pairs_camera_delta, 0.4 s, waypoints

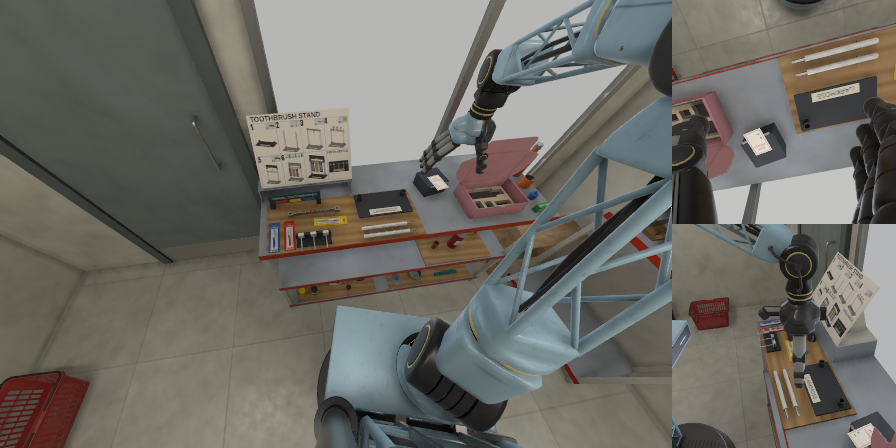R 389 -195 748, 0 57 82, -99 -11 8, 152, tips 0 -92 176, 30 90 178, 0 90 178, -30 90 178. Base. Camera 845, 0 -57 -82

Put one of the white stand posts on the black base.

position x=+0 y=+1 z=-3 rotation rx=+0.3 ry=+0.0 rz=+0.0 | base forward=-83 left=+0 turn_left=+0.0
